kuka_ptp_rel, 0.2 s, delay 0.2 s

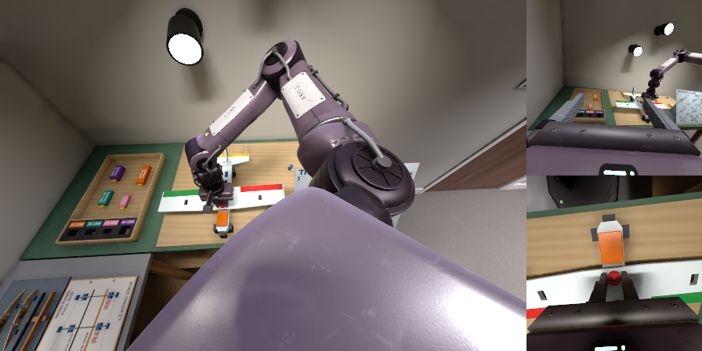R joints 97 43 -129 109 -56 -6 -156, 408 -205 99, 0 0 -100, 78 63 0, 24. L joints -33 67 44 93 -59 61 -136, 449 398 402, 48 -88 -7, -87 -48 11, 110. Torso joints 829. Base. Head -53 55. Camera 98 -56 729, 34 -46 -82, -80 -60 0

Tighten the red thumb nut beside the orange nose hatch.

R: PTP_REL {A1 -0.85, A2 0.35, A3 1.21, A4 -0.32, A5 -0.82, A6 -0.21, A7 6.26}
R: GRIP(10.5)
